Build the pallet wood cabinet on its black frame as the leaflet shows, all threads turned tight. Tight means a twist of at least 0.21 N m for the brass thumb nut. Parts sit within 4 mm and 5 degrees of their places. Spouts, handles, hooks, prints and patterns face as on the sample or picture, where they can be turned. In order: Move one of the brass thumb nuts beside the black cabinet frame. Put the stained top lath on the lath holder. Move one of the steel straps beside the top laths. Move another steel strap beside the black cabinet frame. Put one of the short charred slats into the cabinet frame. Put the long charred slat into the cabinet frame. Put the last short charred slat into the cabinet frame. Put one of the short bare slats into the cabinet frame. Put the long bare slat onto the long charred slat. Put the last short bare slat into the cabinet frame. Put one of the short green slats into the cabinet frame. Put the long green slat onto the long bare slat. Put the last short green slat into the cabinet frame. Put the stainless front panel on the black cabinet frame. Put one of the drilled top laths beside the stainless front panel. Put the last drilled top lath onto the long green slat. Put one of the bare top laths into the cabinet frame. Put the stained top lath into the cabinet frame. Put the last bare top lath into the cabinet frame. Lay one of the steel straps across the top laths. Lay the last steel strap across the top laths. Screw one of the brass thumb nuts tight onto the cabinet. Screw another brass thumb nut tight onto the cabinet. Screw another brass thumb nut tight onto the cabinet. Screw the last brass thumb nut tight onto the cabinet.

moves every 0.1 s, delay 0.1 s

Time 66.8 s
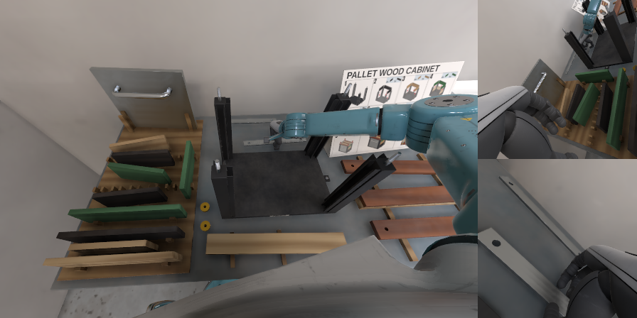C555 R535641369500600500492500600013t517527606i518566608m506544574e592559309 L372554278500600500443500418037t515479624i524427626m506427625e368526193 E484556

Rt500503500i500495500
Rt500502500i500501500
Rt500503498i501497498
Rt501506497i502493496m500500497
R500501500t501509496i502489495
Rm500500497
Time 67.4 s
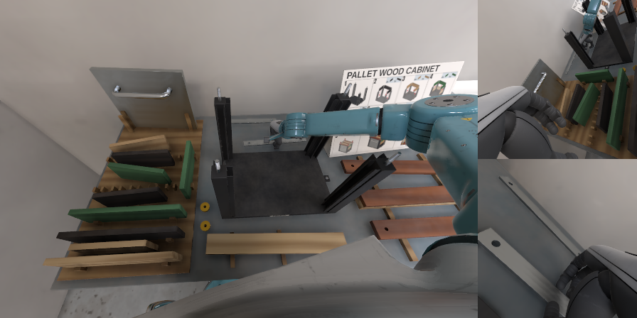C555 R535641369500600500492500600011t518528607i518564608m506544573e592559309 L372554278500600500443500418037t515479624i524427626m506427625e368526193 E484556

Rt500510496i501488495m500500497
Rm500500497
Rm500500497
hold
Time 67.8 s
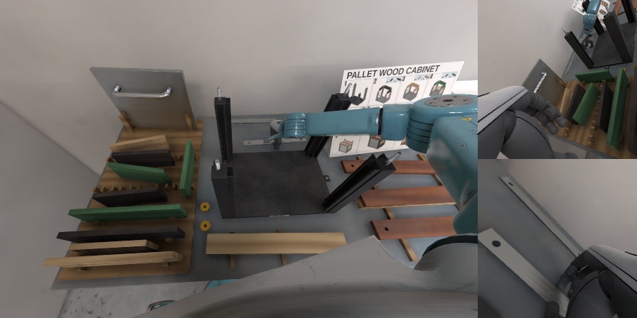C555 R535641369500600500492500600010t517528607i518564608m506544569e592559309 L372554278500600500443500418037t515479624i524427626m506427625e368526193 E484556

Rm500500497
R500499500
R501492500m500500497
R501483500
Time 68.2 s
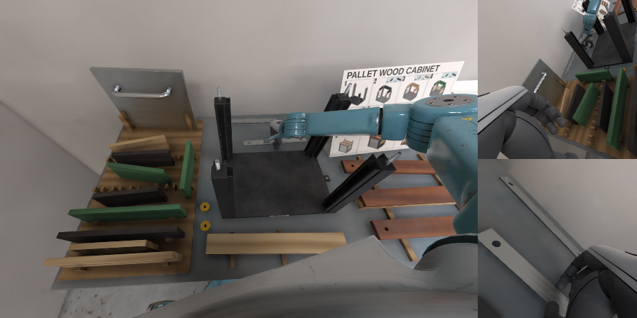C555 R535641369500600500492500600010t517528607i518563609m506544565e592559309 L372554278500600500443500418037t515479624i524427626m506427625e368526193 E484556

R501467500
R501454499500499500500m500501499
R502446499500497500500e515473497
R503444498500496500500e516471495
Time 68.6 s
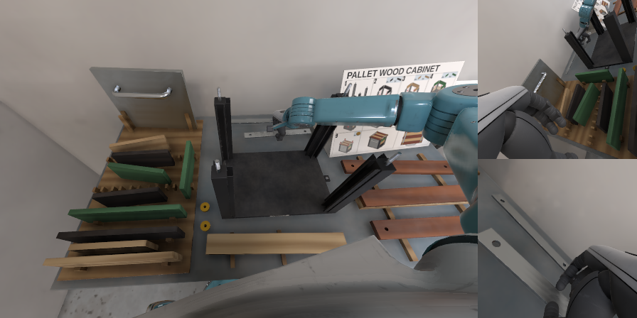C555 R536625368500600500491500600011t517528608i518563609m506545563e597553308 L372554278500600500443500418037t515479624i524427626m506427625e368526193 E484556

R506443496499495500500e517473492
R508443495499493500500e517475490
R511444493500489500500
R513445492500487500500
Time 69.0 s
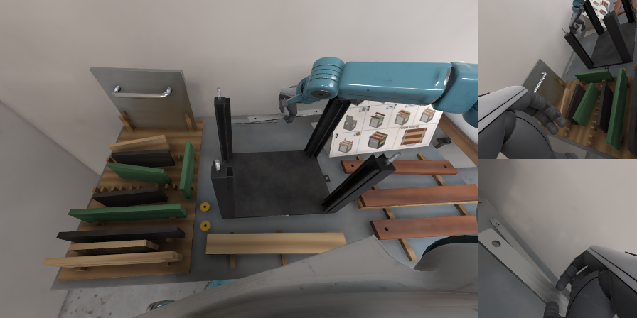C555 R539601366500600500481500598011t517528608i518563609m506545563e604541305 L372554278500600500443500418037t515479624i524427626m506427625e368526193 E484556

R515447490500485500500
R517449488500483500500
R519454487500482500500
R519459487499481500500
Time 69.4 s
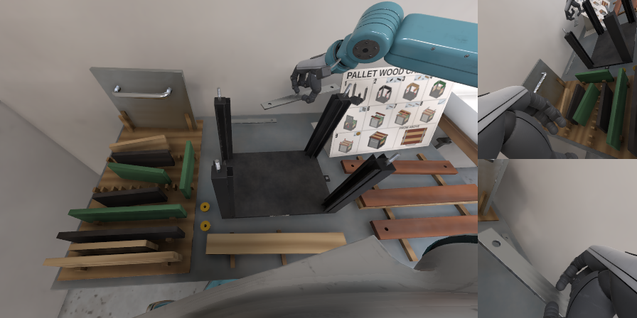C555 R545579362500600500459499591011t517528608i518563609m506545563e613534296 L372554278500600500443500418037t515479624i524427626m506427625e368526193 E484556

R520462486499480500500
R522463484500480500500
R524465480500481500500
R526467476500481500500
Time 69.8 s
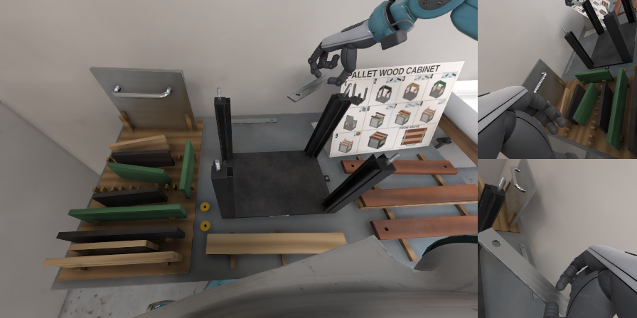C555 R554563354500600500435500576011t517528608i518563609m506545563e619532288 L372554278500600500443500418037t515479624i524427626m506427625e368526193 E484556

R528472470500482500500
R531478465499483499500
R532487459499485499500
R532496456499486500500
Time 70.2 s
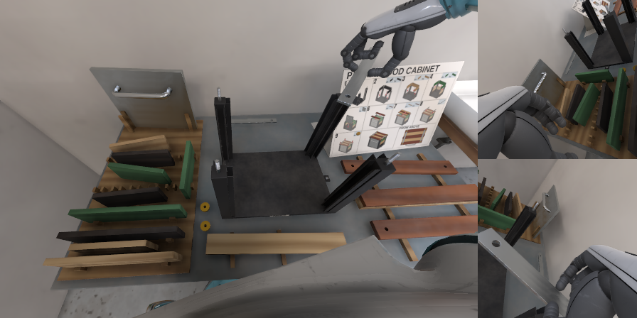C555 R567553341500600500417500556011t517528608i518563609m506545563e625532278 L372554278500600500443500418037t515479624i524427626m506427625e368526193 E484556

R532505454499486500500e515513459
R532511454499484500500e512516459
R531515456499483500500e507516461
R529519457499482500500e505516461
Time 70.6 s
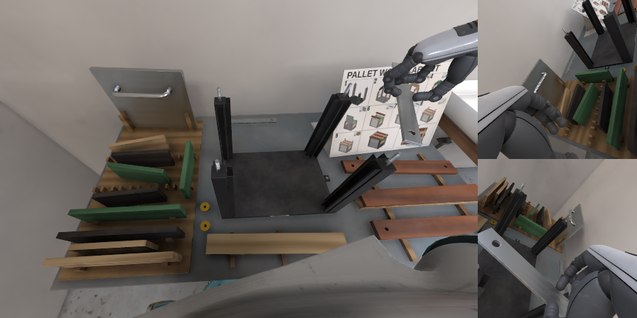C555 R580555321500600501407500536011t517528608i518563609m506545563e631538260 L372554278500600500443500418037t515479624i524427626m506427625e368526193 E484556

R528523458499481500500
R526525460499480500500
R523531462499481499500
R518537465499483499500e496513469
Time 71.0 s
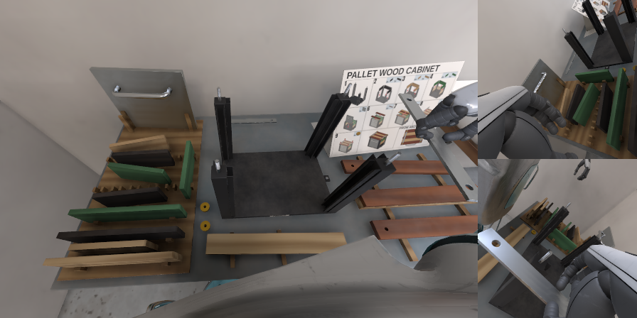C555 R591566303499600501400499509011t517528608i518563609m506545563e631544243 L372554278500600500443500418037t515479624i524427626m506427625e368526193 E484556

R509541472499486500500e496512473
R500544480499489500500e495510480 Le500500499
R493548487500493499500e496506486 Le500499499
R490552493500496499500e497505492 Le500499500
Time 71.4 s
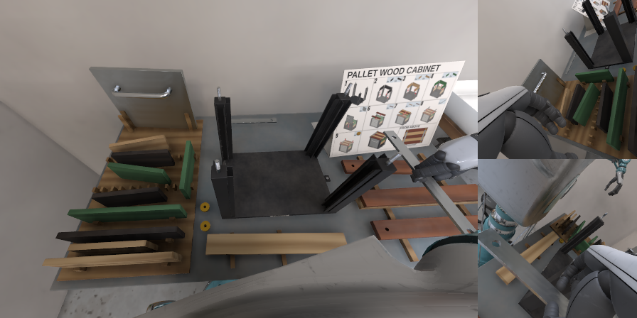C555 R593584292500600500401500489011t517528608i518563609m506545563e629549231 L372554278500600500443500418037t515479624i524427626m506427625e368526193 E484556

R490554497e498505497 Le500499501
R493554498500499500500e499504501 Le500500500
R495554498e500504505 Le500500500
R497554499e500506509
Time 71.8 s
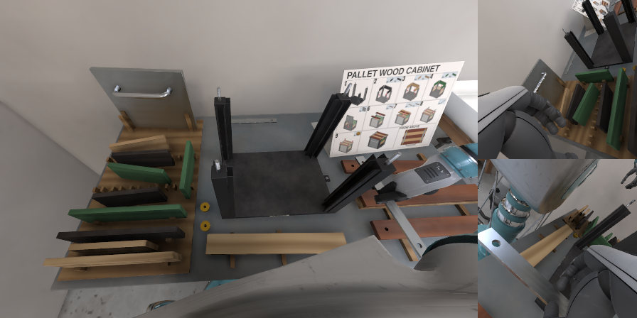C555 R590609291500600500401500486011t517528608i518563609m506545563e629551230 L372554278500600500443500418037t515479624i524427626m506427625e368526193 E484556

R498553500e501506511
R499549499500499500500e501507513
R500538499
R500526500
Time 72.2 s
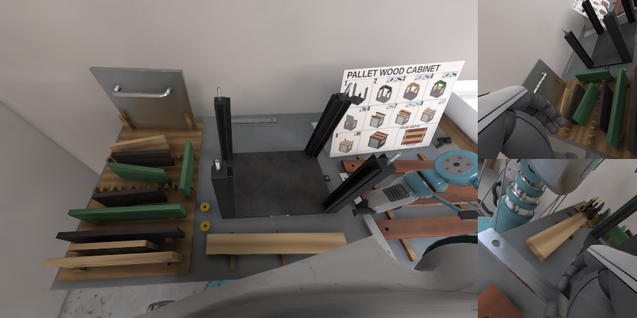C555 R589631290500600499401500485011t517528608i518563609m506545563e629554235 L372553278500600500443500418037t515479624i524427626m506427625e368526193 E484556

R500513500
R499504500
hold
R500499500
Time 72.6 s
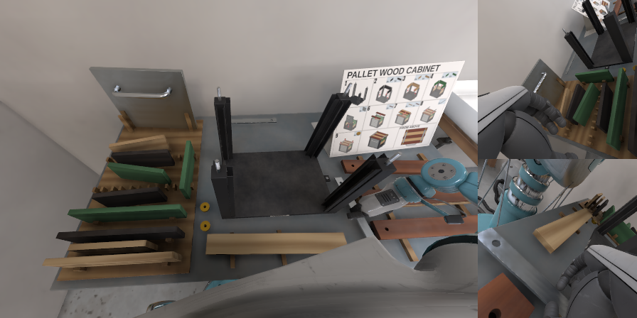C555 R589636290500600499401500485011t517528608i518563609m506545563e629555238 L372553278500600500443500418037t515479624i524427626m506427625e368526193 E484556

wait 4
R499499500
hold
hold
hold
